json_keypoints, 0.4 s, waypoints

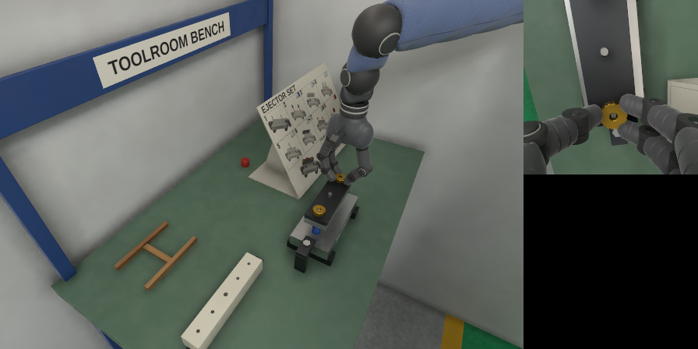R 667 -343 143, -1 0 -100, 100 -5 -1, 16, tips 0 -20 176, 15 18 177, -15 19 177. Base. Camera 419 265 655, 50 -59 -63, -77 -64 -1
{"arm": {"points": [668.3, -344.1, 263.4, 649.2, -342.6, 143.6, 684.9, -344.4, 143.2], "thumb": [0.0, -19.8, 175.8], "index": [15.2, 18.3, 177.2], "middle": [-15.2, 18.6, 177.4]}, "base": [0.0, 0.0, 0.000]}

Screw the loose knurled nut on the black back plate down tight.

{"arm": {"points": [668.4, -343.7, 263.8, 657.6, -340.2, 143.9, 677.5, -346.4, 143.7], "thumb": [0.0, -3.9, 168.6], "index": [15.2, 4.4, 171.7], "middle": [-15.2, 4.4, 172.2]}}
